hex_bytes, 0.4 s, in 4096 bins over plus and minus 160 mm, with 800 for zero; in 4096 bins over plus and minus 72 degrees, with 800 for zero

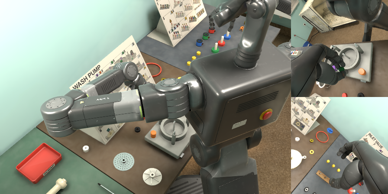R 346 786 1189, 0 100 -1, -90 1 44, 62, tips 15 8 124, 24 85 125, 6 85 125, -9 40 66, -21 39 59. L 38 929 812, 0 100 0, -100 0 -3, 8, tips 15 -35 125, 24 -57 126, 7 -59 126, -10 -43 56, -22 -42 51. Base. Camera 1927, 0 72 69, 100 -1 0

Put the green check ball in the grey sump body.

7F88018048008008005A18008008008008008008008008008008008008008008006233AF8008027FC960FFF8087ED7F7800800800800800800800800800800800800800800800
